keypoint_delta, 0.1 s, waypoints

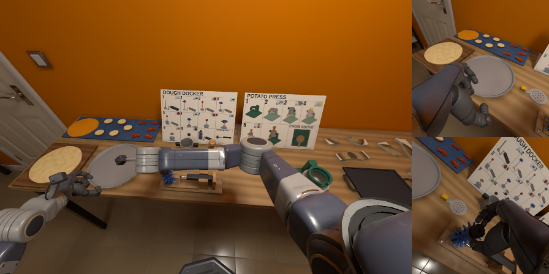R -168 551 362, 1 100 0, -1 0 100, 35, tips 15 22 124, 24 72 125, 6 71 125, -10 41 59, -22 41 53. L -396 524 275, 40 79 46, 75 1 -67, 29, tips 16 -16 107, 16 -77 107, 6 -44 74, -10 -40 66, -22 -39 60. Base. Head -12 46. Camera 694, 0 72 70, 100 0 0

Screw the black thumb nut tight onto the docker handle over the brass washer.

R502500500511500497483500502t500500500i500501500m500500500r500500504l500500501 L500500500503500497497500503t500500500i500500500m500500499r500499500l500500500 B500500500 E501500
